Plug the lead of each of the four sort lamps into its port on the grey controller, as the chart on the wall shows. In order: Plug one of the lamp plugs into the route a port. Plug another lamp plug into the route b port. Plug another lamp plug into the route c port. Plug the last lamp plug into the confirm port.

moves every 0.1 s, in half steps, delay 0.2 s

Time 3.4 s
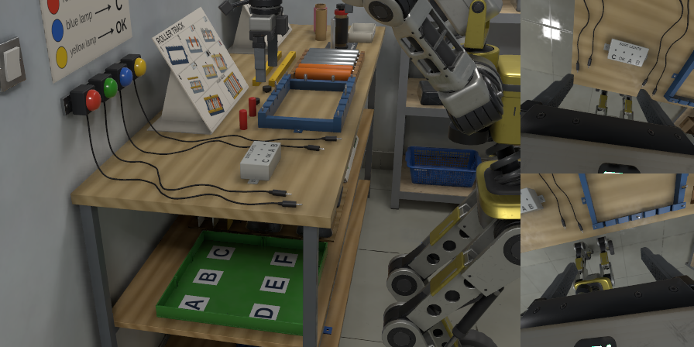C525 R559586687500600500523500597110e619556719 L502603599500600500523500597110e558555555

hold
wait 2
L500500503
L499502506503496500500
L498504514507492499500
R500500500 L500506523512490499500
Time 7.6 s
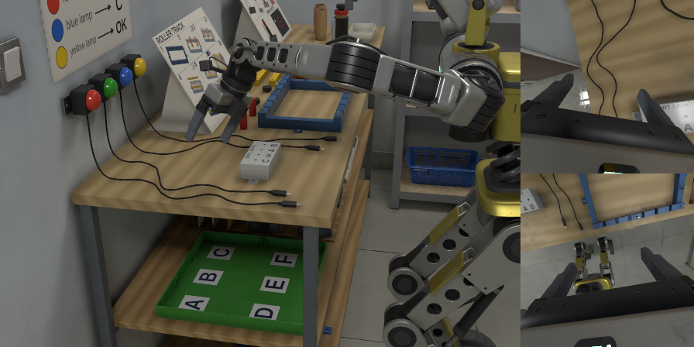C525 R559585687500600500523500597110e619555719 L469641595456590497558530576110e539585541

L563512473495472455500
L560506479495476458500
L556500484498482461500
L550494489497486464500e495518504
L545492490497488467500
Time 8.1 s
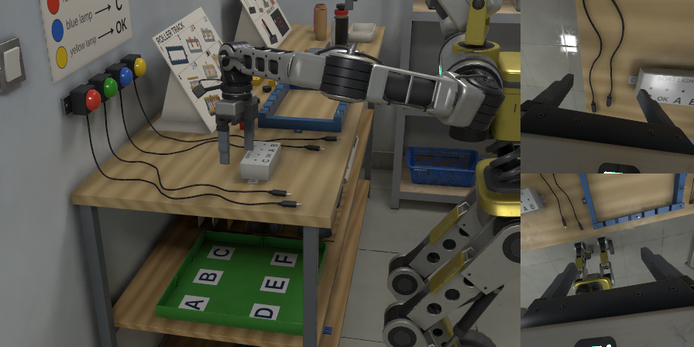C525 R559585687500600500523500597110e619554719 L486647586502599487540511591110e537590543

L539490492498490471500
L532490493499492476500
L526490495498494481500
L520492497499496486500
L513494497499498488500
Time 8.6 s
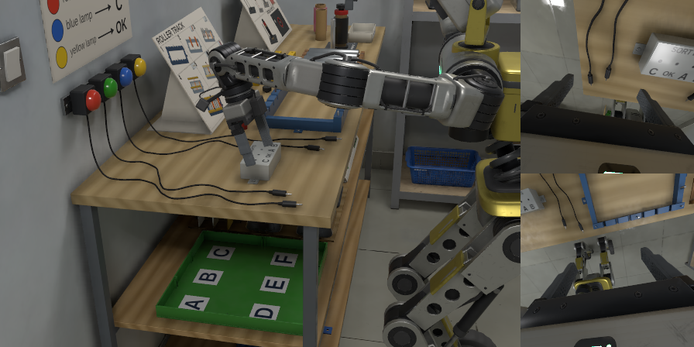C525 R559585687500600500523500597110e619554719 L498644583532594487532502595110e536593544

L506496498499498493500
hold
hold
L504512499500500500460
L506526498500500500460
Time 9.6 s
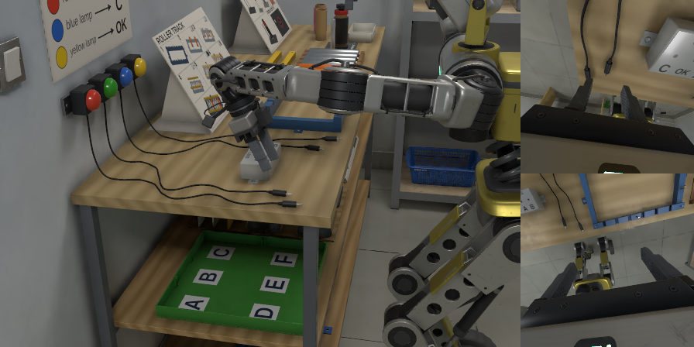C525 R559585687500600500523500597110e619555719 L503652582540591487530500595035e536596542

L510542497
L508534497
L506526498
L504518499
L503512500
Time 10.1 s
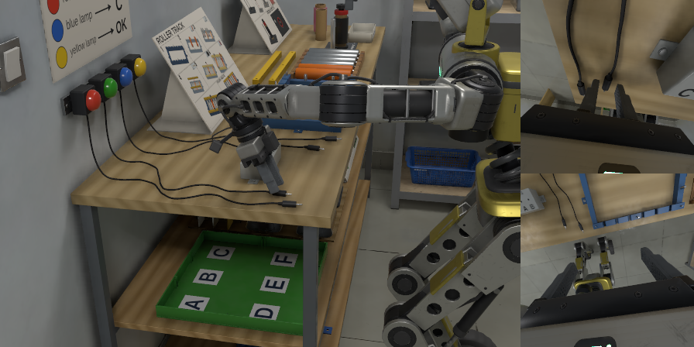C525 R559585687500600500523500597110e619555719 L506665581540591487530500595028e536601539

hold
hold
L502502499500500500472
hold
hold
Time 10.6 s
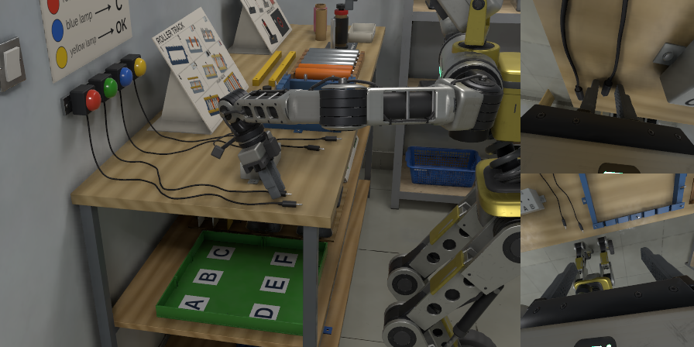C525 R559585687500600500523500597110e619555719 L507667581540591487530500595028e535602539

hold
L500496500501500504500
L500486500503500513500
L500472503507498522500
L501464507509498531500
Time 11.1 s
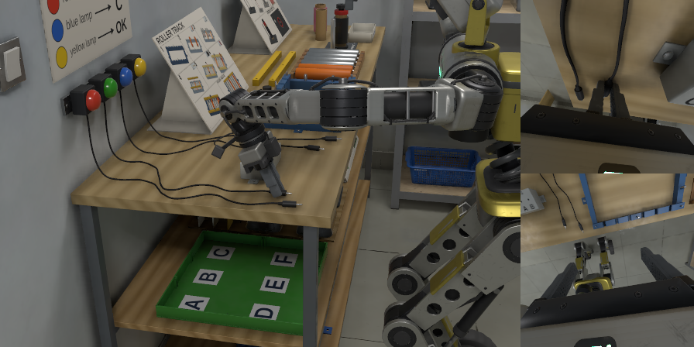C525 R559585687500600500523500597110e619555719 L507667581539591488530500596012e536602538

L500460513510500535500
L502460522510500535500
L502462529510498535500e521474476
L503464536510498535500
L502468542510498535500
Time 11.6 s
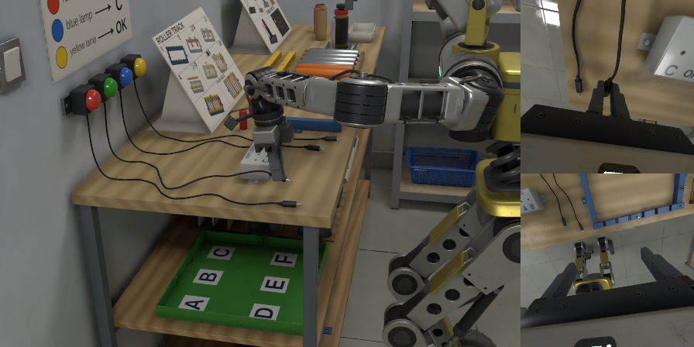C525 R559585687500600500523500597110e619555719 L507658584511599496529501596012e542596527

L501472547510498535500
L501474550511500537500
L501476550511500537500
L499478551510500535500
L496480554510500535500e493480523
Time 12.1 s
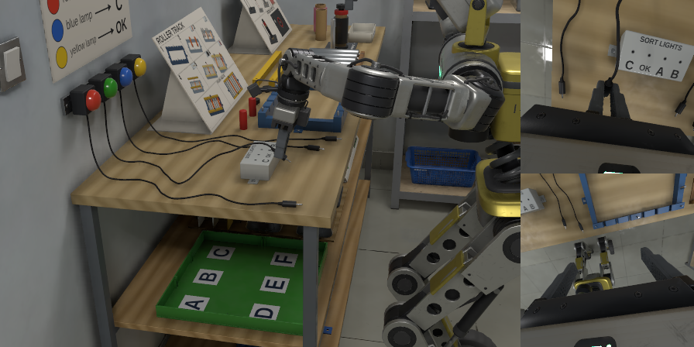C525 R559585687500600500523500597110e619555719 L508649596477597505527501596012e545591525

L494482553511498537500
L494482551511498537500
L491486550510500535500
L486488547508498537500
L481490540510498538500
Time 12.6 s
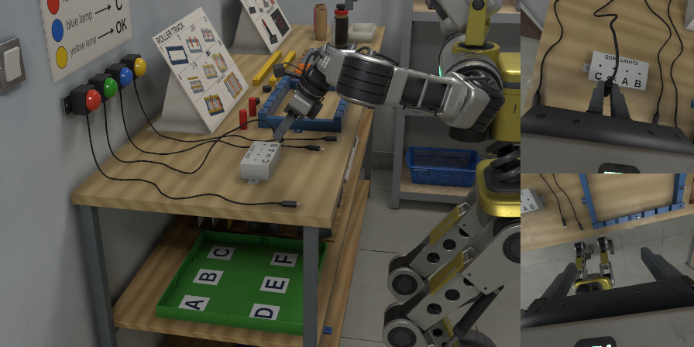C525 R559585687500600500523500597110e619555719 L507644610445582514525501597012e543587531

L478494537511500537500
L474496528510500535500
L472498519509498534500e485514530
L474500513507498528500
L482500506505500519500
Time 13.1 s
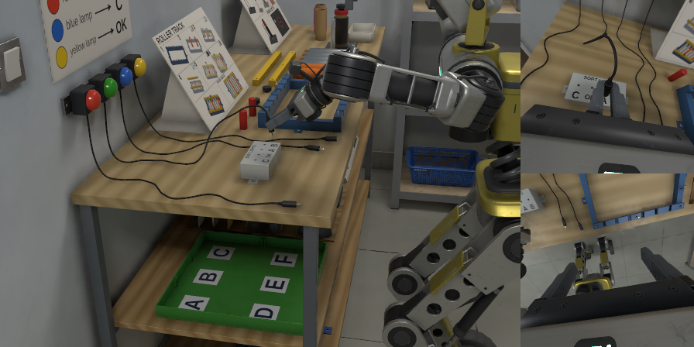C525 R559585687500600500523500597110e619555719 L502642621420557520524500597012e538589541

L490500503504500512500
hold
hold
hold
hold
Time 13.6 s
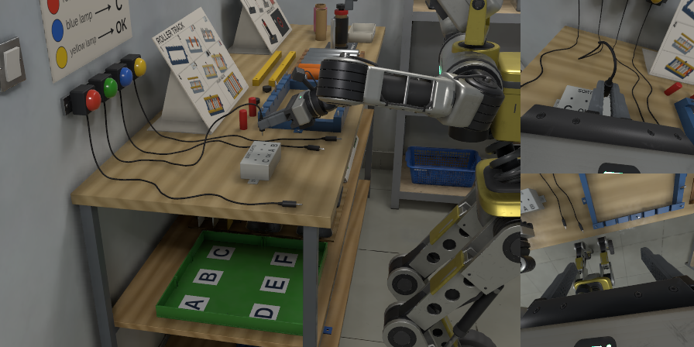C525 R559585687500600500523500597110e619555719 L498642623412542521523499597012e536592545

L500512500
L499526498498502501500
L499532498
L500528500500500500500
L502524499e496508508
L500518500
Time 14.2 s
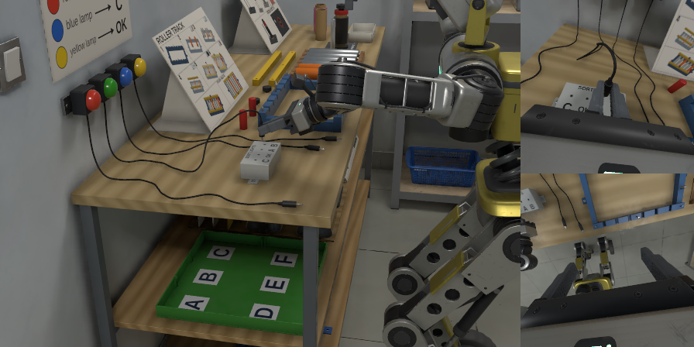C525 R559585687500600500523500597110e619555719 L497646623412542522524500597012e535595545

L501512502
L500514500
L500514500
L502514499
L502514499
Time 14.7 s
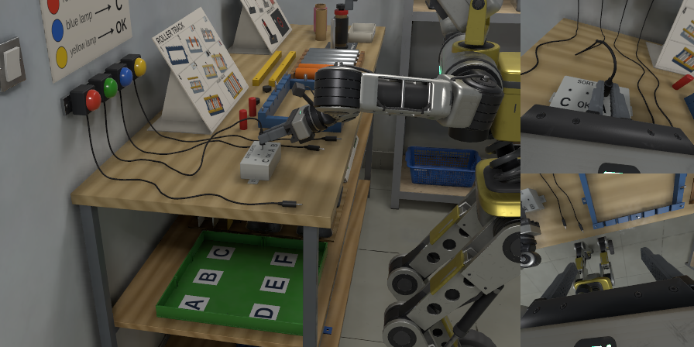C525 R559585687500600500523500597110e619554719 L497651623412542522524500597012e534597547

hold
hold
hold
L502516499
L500522500
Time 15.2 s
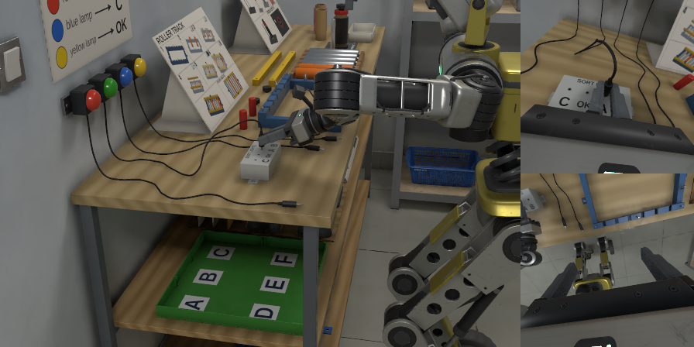C525 R559585687500600500523500597110e619555719 L497652623411541522524500597012e534598547

L500524500
L500528500
L500530500
L500524500
L500526500
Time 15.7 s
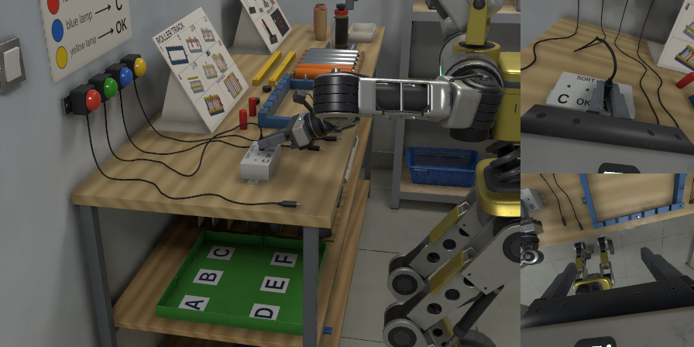C525 R559585687500600500523500597110e619554719 L497654623411540522524500597012e533600547

L500524500
L500518500
L500510500e501492502
L500506500
L500502500
L500498500
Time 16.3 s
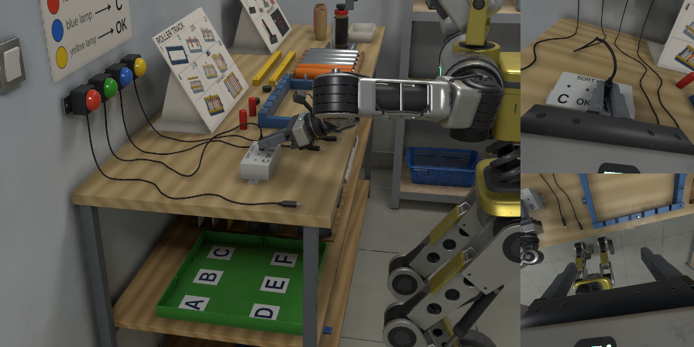C525 R559585687500600500523500597110e619555719 L497654623411540522524500597012e533600548

hold
L500496500
hold
hold
L500496500500500500510
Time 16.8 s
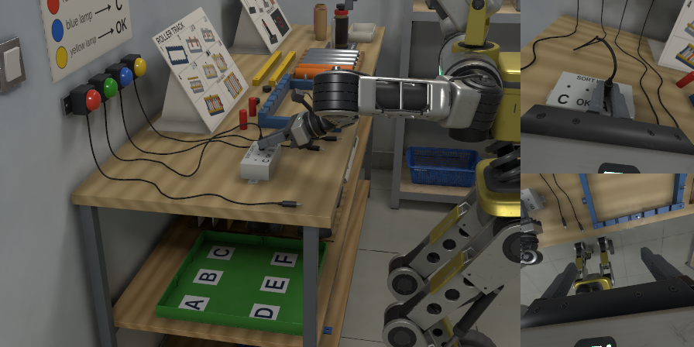C525 R559585687500600500523500597110e619555719 L497654623412542522524500597012e533599547

hold
hold
hold
hold
hold
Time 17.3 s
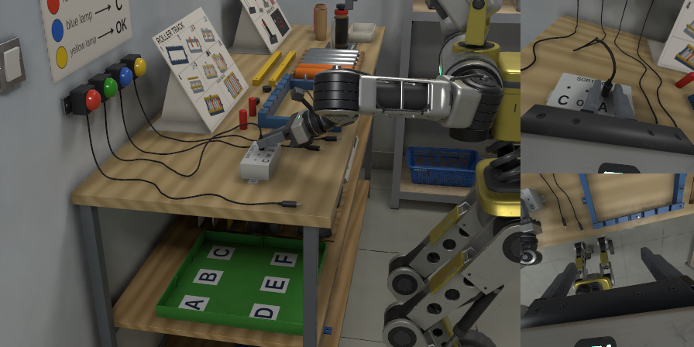C525 R559585687500600500523500597110e619554719 L497654623412542522524500597022e533599547

hold
L510500497498500491500
L521498494496498482500
L529494485495498474500
L533494477493498465500
L531494468493498462500e520468461
L528494461493500462500e525468455
